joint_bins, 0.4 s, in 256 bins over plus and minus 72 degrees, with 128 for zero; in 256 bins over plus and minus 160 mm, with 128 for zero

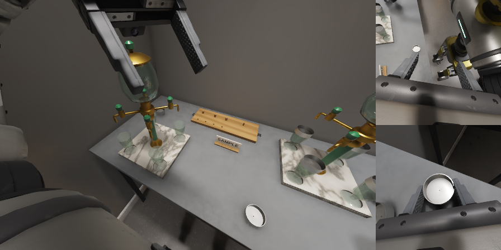R joints 62 77 -100 79 25 -43 105, 441 -644 24, 43 -60 -67, -81 -58 0, 58. L joints 128 62 -87 117 158 -83 -47, 245 119 456, -29 -64 -71, -91 41 0, 80. Torso joints 481. Base. Head 25 43. Camera 115 35 510, 66 31 -68, 42 -91 0

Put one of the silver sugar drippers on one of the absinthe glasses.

130 131 129 132 131 126 124 124 128 128 128 128 128 128 128 185 128 128 128 128 128 128
